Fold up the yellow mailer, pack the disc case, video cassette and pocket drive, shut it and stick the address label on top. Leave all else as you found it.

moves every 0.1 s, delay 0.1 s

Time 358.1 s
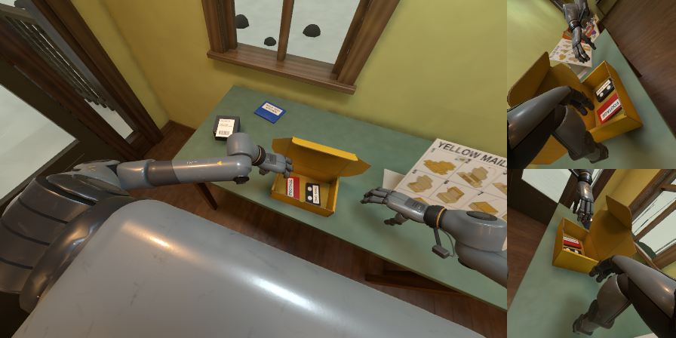C560 R609646292492599512439485578082t517498624i528596624m506596624r483596621e624548202 L516642329509598520401508506070t517497624i527411624m506410625r484410621e404590297 E521560

L448497534487484498500
L458498540489485500500
L476499549494488502500
L491499549497491504500
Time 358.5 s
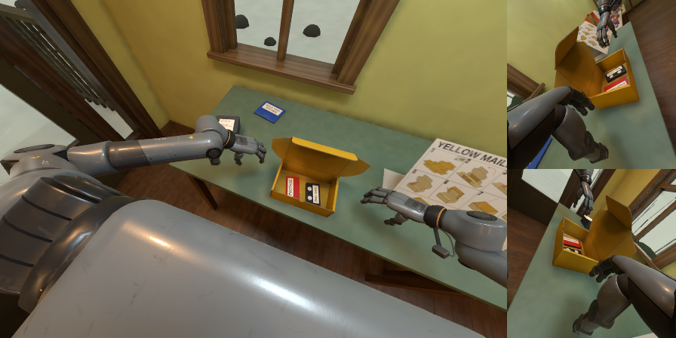C560 R609646292492599512439485578082t517498624i528596624m506596624r483596621e624548202 L494640344509600504402509482070t517497624i527411624m506410625r484410621e392574295 E521560

L498499541498493504500
L500500527499495503500
L500500511
hold
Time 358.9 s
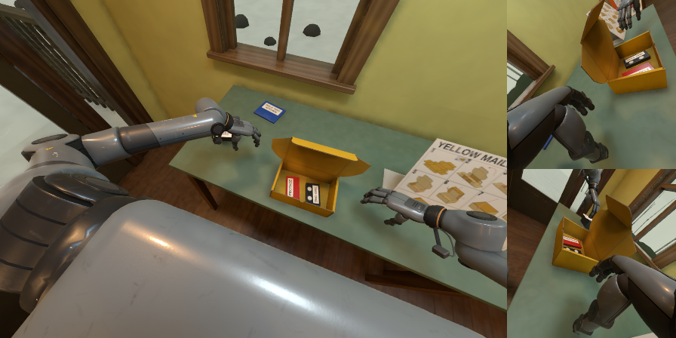C560 R608647292492599512439486578082t517498624i528596624m506596624r483596621e623548202 L491640361504600501404504471070t517497624i527411624m506410625r484410621e397575302 E521560

hold
hold
R500500501
R500498505502501500500
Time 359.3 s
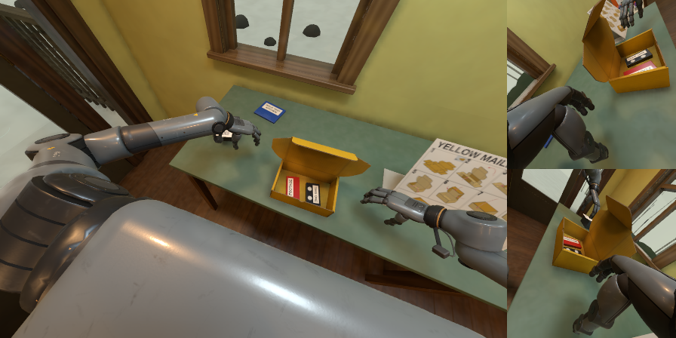C560 R609646292492599512439485578082t517498624i528596624m506596624r483596621e624548202 L491640362504600501405504470070t517497624i527411624m506410625r484410621e398576302 E521560

R501496510505502499500
R502493516507503499500
R504490522509505498500
R506487527511508497500
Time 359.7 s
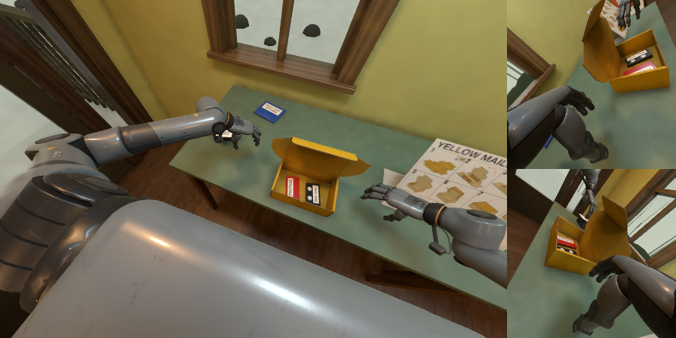C560 R609645297493598519441481578082t517498624i528596624m506596624r483596621e623549202 L491640362503600501405504470070t517497624i527411624m506410625r484410621e398576302 E521560

R510486528512510496500e498511495
R515485525511511495500e497512493
R518486520509513495500e496512490
R522489514506515495500e494515487
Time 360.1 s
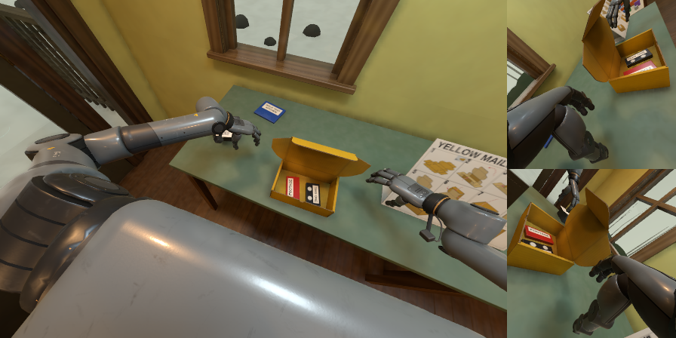C560 R614638309502594535451471582082t517498624i528596624m506596624r483596621e622554199 L491640362503600501405504470070t517497624i527411624m506410625r484410621e397576302 E521560

R524493505502515495500e492517484
R524497495498513495500e491516482
R521501485494511496500e490514480
R515504476491508498500e488514478
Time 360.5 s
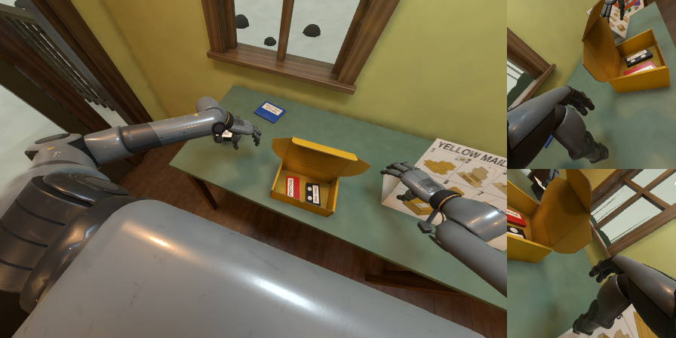C560 R625635312516592536467470590082t517498624i528596624m506596624r483596621e620560193 L491640362503600501405504470070t517497624i527411624m506410625r484410621e397575302 E521560

R508505470489505501500e487513478
R500505464487501503500e485510475
R493503461487496505500e485507476
R486499461489492506500e485504477
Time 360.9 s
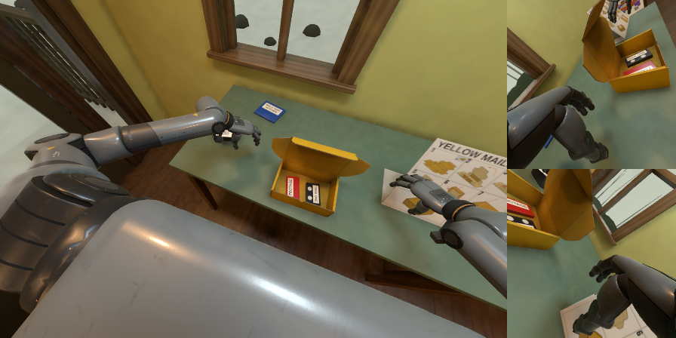C560 R628637298518596520475485596082t517498624i528596624m506596624r483596621e614564183 L491640362503600501405504470070t517497624i527411624m506410625r484410621e397575302 E521560

R481494462492489507500e484503477
R478490464494487507500e485499479
R477487467496486507500e487496482
R478485471498485507500
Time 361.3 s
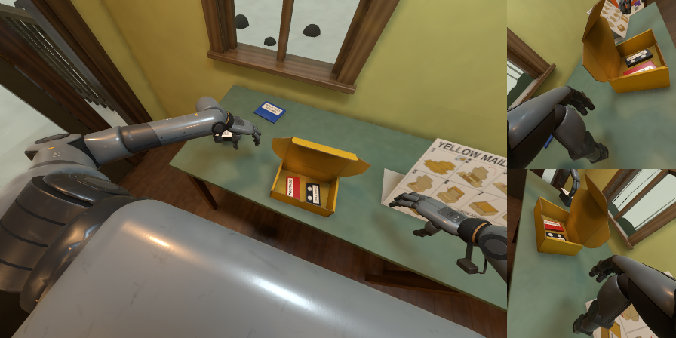C560 R620635281506599510461493592082t517498624i528596624m506596624r483596621e607565173 L491640362503600501405504470070t517497624i527411624m506410625r484410621e397575302 E521560

R480484475500486506500
R483485480501488505500e491495489
R486487484501490505500e494494492
R489490488501492504500e496496495
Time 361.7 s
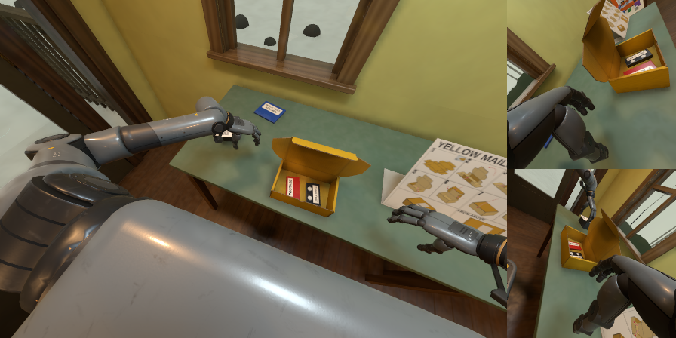C560 R611628270496599510444489582082t517498624i528596624m506596624r483596621e601564166 L491640362503600501405504470070t517497624i527411624m506410625r484410621e397575302 E521560

R494494493501495502500
R498497498
hold
hold
